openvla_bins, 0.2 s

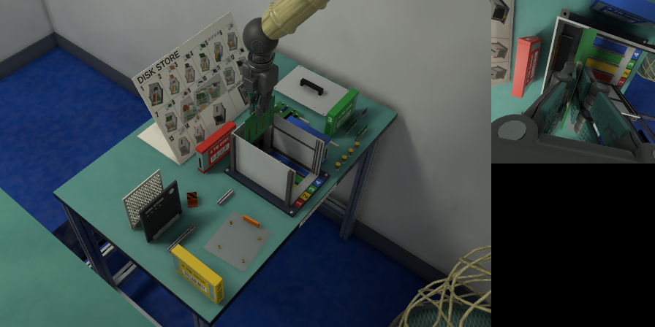R 38 -151 1361, 1 64 77, 77 48 -41, 6. Base. Camera 1187, 0 -64 -77

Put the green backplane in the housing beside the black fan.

128 131 131 128 128 128 0 128 128 128
